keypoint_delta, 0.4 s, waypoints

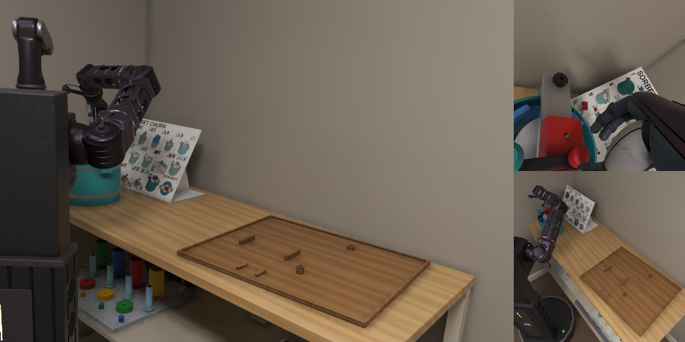R -558 268 1726, 1 100 3, -8 -3 100, 33, tips 13 17 104, 20 62 105, 5 62 105, -8 34 55, -18 33 50. Base. Camera 547, 2 22 97, 100 -7 0

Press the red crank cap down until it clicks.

R500498500500500496500500504t523513499i501517500m500509502r500499505l500500501 B500500500
